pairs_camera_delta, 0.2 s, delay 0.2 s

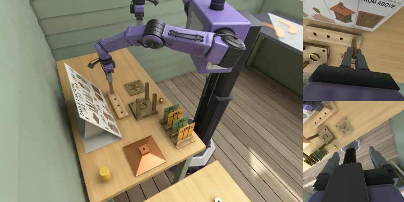R -67 -413 975, -2 69 72, -9 -72 69, 94. L -254 -131 1051, -2 70 72, -45 -65 61, 17. Base. Camera 806, 2 -69 -72

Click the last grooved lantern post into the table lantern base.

R: position x=+0 y=+0 z=+0 | L: position x=+3 y=-18 z=-20 rotation rx=+0.0 ry=+0.0 rz=+0.1 grip=-17 | base forward=+0 left=+0 turn_left=+0.0
